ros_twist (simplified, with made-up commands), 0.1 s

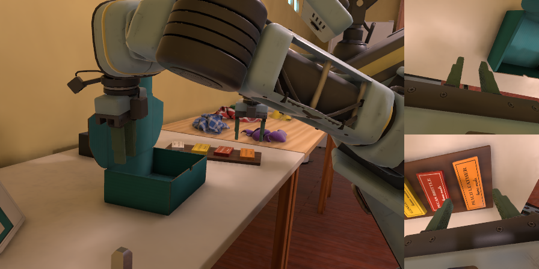R 414 -430 860, 0 0 -100, -98 -18 0, 74. L 539 229 939, -1 -13 -99, 0 -99 13, 30. Base. Camera 198 850 1135, 28 -94 -21, -95 -30 6

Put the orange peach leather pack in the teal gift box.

right_twist: {linear: {x: 0.006, y: -0.010, z: -0.085}, angular: {x: 0.00, y: 0.00, z: 0.00}}
right_gripper: {position: 0.074}
left_twist: {linear: {x: 0.000, y: 0.000, z: 0.000}, angular: {x: 0.00, y: 0.00, z: 0.00}}
left_gripper: {position: 0.030}
cmd_vel: {linear: {x: 0.000, y: 0.000}, angular: {z: 0.00}}
